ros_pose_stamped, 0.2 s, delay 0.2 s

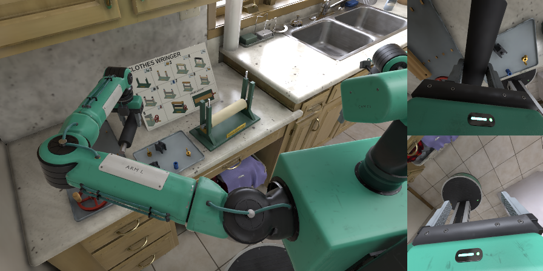R 364 -250 280, 0 0 -100, 0 -100 0, 110. L 607 515 169, 1 0 -100, -25 -97 0, 47. Base. Camera -145 378 856, 67 -13 -73, -20 -98 0
right_pose: {position: {x: 0.3640, y: -0.2499, z: 0.2797}, orientation: {x: 1.000, y: 0.000, z: -0.001, w: 0.001}}
right_gripper: {position: 0.1100}
left_pose: {position: {x: 0.6069, y: 0.5150, z: 0.1694}, orientation: {x: 0.992, y: -0.124, z: 0.003, w: 0.001}}
left_gripper: {position: 0.0475}
base: {forward: 0.0000, left: 0.0000, turn_left: 0.000}

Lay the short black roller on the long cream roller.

right_pose: {position: {x: 0.3639, y: -0.2506, z: 0.2792}, orientation: {x: 1.000, y: 0.000, z: -0.001, w: 0.000}}
left_pose: {position: {x: 0.6327, y: 0.4180, z: 0.2032}, orientation: {x: 0.968, y: -0.251, z: 0.003, w: 0.005}}
left_gripper: {position: 0.0376}
